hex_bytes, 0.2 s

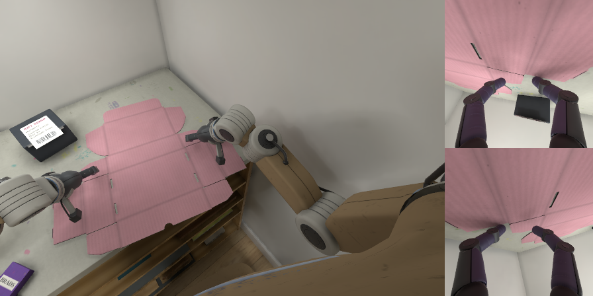R -66 531 448, -41 77 49, -91 -27 -33, 46, tips 0 -31 146, 0 31 147. L -387 532 301, -18 77 61, -82 22 -52, 46, tips 0 32 146, 0 -31 146. Base. Head -27 52. Camera 554, 0 79 61, 100 0 0

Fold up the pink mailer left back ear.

8178137CD7FF7F37FC9A080080080080080080081180F7CD8057F47FF99080080080080080080062B8C57F6800800
